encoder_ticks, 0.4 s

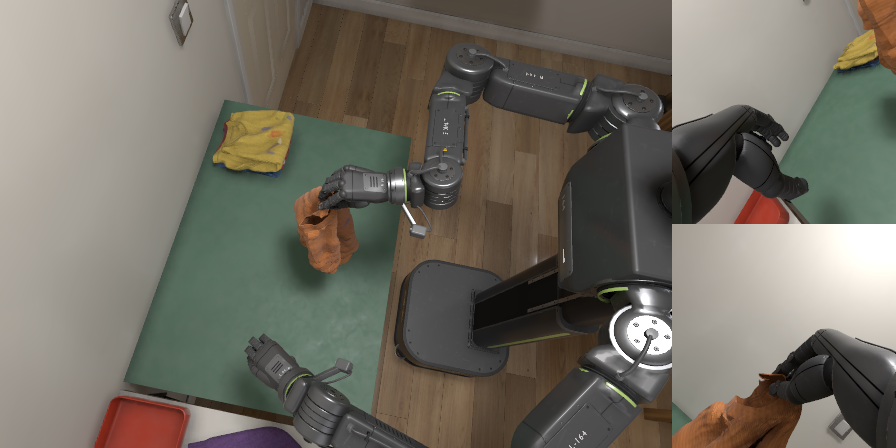R joints 83 16 -80 106 8 -79 78, 594 72 482, 66 14 -74, 73 15 67, 0, tips 13 31 105, 18 44 106, 1 42 107, -11 39 103, -23 40 92. L joints 66 59 -64 78 91 -47 -19, 636 333 322, 15 -9 -98, -85 49 -18, 49, tips 13 -9 105, 17 -70 105, 3 -71 105, -11 -71 102, -23 -70 93. Torso joints 856. Base. Camera 565 366 1155, 1 -36 -93, -98 -19 7
2989,2231,1140,3251,2144,1148,2932,0,13,31,105,18,44,106,1,42,107,-11,39,103,-23,40,92,2803,2718,1316,2938,3082,1516,1835,49,13,-9,105,17,-70,105,3,-71,105,-11,-71,102,-23,-70,93,856,0,0,2048

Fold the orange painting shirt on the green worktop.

2989,2231,1140,3251,2144,1148,2932,0,15,56,94,16,27,99,4,33,102,-11,39,102,-23,40,92,2803,2719,1316,2938,3082,1516,1835,49,13,-8,105,17,-70,106,3,-71,105,-11,-71,102,-23,-73,92,856,0,0,2048
